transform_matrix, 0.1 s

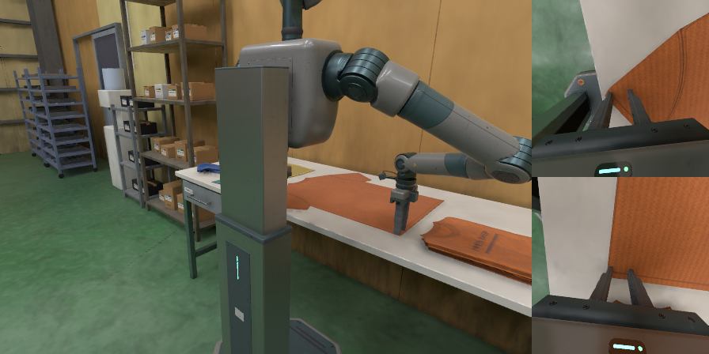R 400 -250 814, 0 -1 -100, 100 3 0, 35. L 261 256 815, 0 0 -100, 100 3 0, 35. Base. Camera -703 -687 1356, 65 70 -30, 73 -69 -1
right matrix: -0.026 1.000 0.004 0.400 1.000 0.027 -0.007 -0.250 -0.007 0.004 -1.000 0.814; gripper: 0.035
left matrix: -0.025 1.000 -0.001 0.261 1.000 0.025 -0.002 0.256 -0.002 -0.001 -1.000 0.815; gripper: 0.035
base: 0.000 0.000 0.000

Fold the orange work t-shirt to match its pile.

right matrix: -0.026 1.000 0.001 0.400 1.000 0.026 -0.005 -0.250 -0.005 0.001 -1.000 0.812
left matrix: -0.024 1.000 -0.001 0.261 1.000 0.024 -0.002 0.256 -0.002 -0.001 -1.000 0.812
